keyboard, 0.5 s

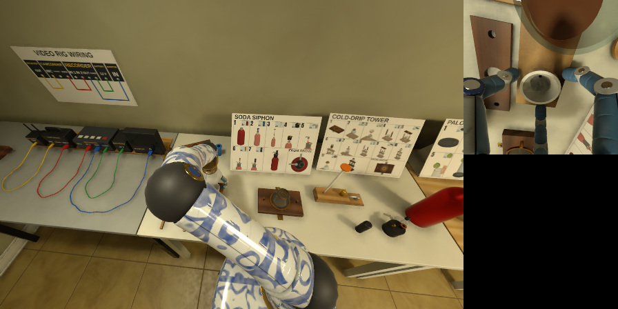R -85 714 394, 0 100 1, 43 -1 90, 68, tips 0 -41 146, 36 21 147, -37 21 147. Base. Camera 1601, 0 77 64, 100 0 0

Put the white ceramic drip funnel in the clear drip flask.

> x19 thumb 0 5 0 index -7 -3 0 middle 6 -4 0
